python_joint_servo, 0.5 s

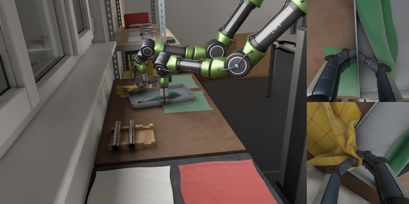R joints 6 28 74 -20 -66 -149, 691 -325 865, 1 -1 -100, -82 57 -1, 0, tips 0 -7 146, 12 4 147, -12 6 148. L joints -33 33 59 35 -71 117, 574 -170 829, 2 -1 -100, 0 -100 1, 0, tips 0 7 144, 12 -9 146, -12 -6 146. Torso joints 626. Base. Camera 669 1107 1370, -3 -92 -39, -100 6 -7
right.servo_j([0.111, 0.485, 1.300, -0.349, -1.158, -2.603])
right.gripper.move(0.000)
right.move_thumb(0.000, -0.007, 0.146)
right.move_index(0.012, 0.004, 0.147)
right.move_middle(-0.012, 0.006, 0.148)
left.servo_j([-0.576, 0.582, 1.036, 0.609, -1.233, 2.046])
left.gripper.move(0.000)
left.move_thumb(0.000, 0.007, 0.144)
left.move_index(0.012, -0.009, 0.146)
left.move_middle(-0.012, -0.006, 0.146)
torso.move(0.626)
base.move(0.000, 0.000, 0.000)

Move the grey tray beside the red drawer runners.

right.servo_j([0.127, 0.510, 1.295, -0.336, -1.172, -2.626])
right.move_thumb(0.000, 0.024, 0.125)
right.move_index(0.012, -0.020, 0.133)
right.move_middle(-0.012, -0.020, 0.133)
left.servo_j([-0.575, 0.581, 1.040, 0.611, -1.236, 2.045])
left.gripper.move(0.001)
left.move_thumb(0.000, -0.012, 0.133)
left.move_index(0.012, 0.009, 0.137)
left.move_middle(-0.012, 0.008, 0.139)
